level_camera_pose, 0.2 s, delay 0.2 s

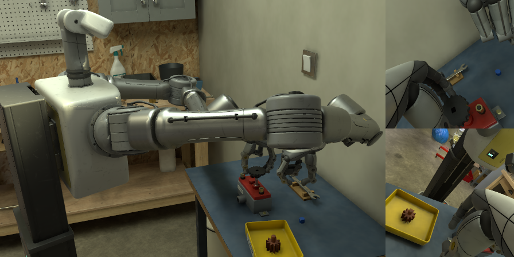R 268 539 907, -1 100 -1, -100 -1 8, 12, tips 16 31 122, 18 70 124, 7 47 80, -11 43 71. L 185 562 1047, 0 100 0, -96 0 -27, 49, tips 12 -13 134, 26 -78 135, 7 -77 136, -11 -46 60. Base. Camera 692, -1 37 93, 100 4 0
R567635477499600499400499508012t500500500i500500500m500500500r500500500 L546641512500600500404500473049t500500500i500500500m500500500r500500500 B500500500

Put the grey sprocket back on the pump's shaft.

L547643512500600500404500473034t500483498i499508498m500508498
